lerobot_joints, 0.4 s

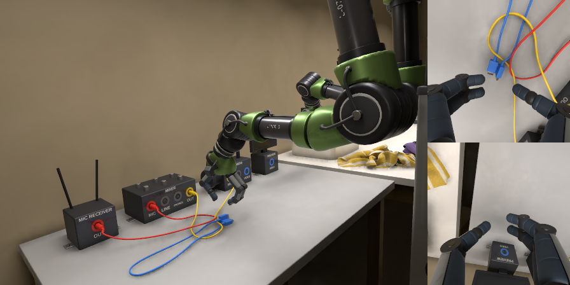R joints 8 -12 119 -34 -86 -122, 399 -330 152, 0 0 -100, -34 94 0, 27, tips 0 -23 146, 12 21 146, -12 21 146. L joints -6 -22 111 -17 -52 -152, 383 214 62, 0 0 -100, 96 26 0, 41, tips 0 30 130, 12 -29 131, -12 -29 131. Torso joints 747. Base. Camera -209 768 385, 73 -66 -18, -68 -73 -7
{"right_j1.pos": 8.4, "right_j2.pos": -12.1, "right_j3.pos": 118.6, "right_j4.pos": -34.3, "right_j5.pos": -85.6, "right_j6.pos": -122.3, "right_grip.pos": 21, "right_thumb_x.pos": 0.0, "right_thumb_y.pos": -22.6, "right_thumb_z.pos": 145.5, "right_index_x.pos": 11.5, "right_index_y.pos": 21.4, "right_index_z.pos": 146.4, "right_middle_x.pos": -11.5, "right_middle_y.pos": 21.4, "right_middle_z.pos": 146.4, "left_j1.pos": -6.2, "left_j2.pos": -22.2, "left_j3.pos": 111.4, "left_j4.pos": -17.2, "left_j5.pos": -52.4, "left_j6.pos": -152.4, "left_grip.pos": 33, "left_thumb_x.pos": 0.0, "left_thumb_y.pos": 29.7, "left_thumb_z.pos": 129.7, "left_index_x.pos": 11.5, "left_index_y.pos": -28.8, "left_index_z.pos": 130.9, "left_middle_x.pos": -11.5, "left_middle_y.pos": -28.7, "left_middle_z.pos": 131.1, "t1.pos": 746.7, "forward.pos": 0.0, "left.pos": 0.0, "turn_left.pos": 0.0}

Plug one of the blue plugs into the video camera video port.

{"right_j1.pos": 8.4, "right_j2.pos": -12.1, "right_j3.pos": 118.7, "right_j4.pos": -34.4, "right_j5.pos": -85.6, "right_j6.pos": -122.3, "right_grip.pos": 22, "right_thumb_x.pos": 0.0, "right_thumb_y.pos": -22.3, "right_thumb_z.pos": 145.5, "right_index_x.pos": 11.5, "right_index_y.pos": 21.2, "right_index_z.pos": 146.5, "right_middle_x.pos": -11.5, "right_middle_y.pos": 21.2, "right_middle_z.pos": 146.5, "left_j1.pos": -4.5, "left_j2.pos": -23.6, "left_j3.pos": 112.0, "left_j4.pos": -12.2, "left_j5.pos": -50.0, "left_j6.pos": -160.5, "left_grip.pos": 33, "left_thumb_x.pos": 0.0, "left_thumb_y.pos": 29.3, "left_thumb_z.pos": 129.7, "left_index_x.pos": 11.5, "left_index_y.pos": -28.4, "left_index_z.pos": 130.8, "left_middle_x.pos": -11.5, "left_middle_y.pos": -28.3, "left_middle_z.pos": 131.0, "t1.pos": 746.7, "forward.pos": 0.1, "left.pos": 0.0, "turn_left.pos": 0.0}
